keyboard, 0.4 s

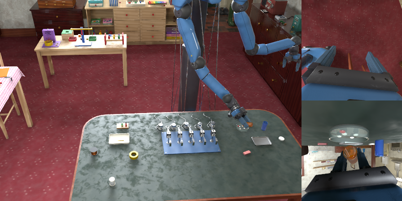R 655 1205 1418, 50 43 -75, 77 16 61, 33. L 1116 1069 1959, 13 99 -1, 65 -9 -76, 94. Base. Camera 1257, 0 58 81, 100 -1 0

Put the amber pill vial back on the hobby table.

R> r9 k4 q3 j5 x10
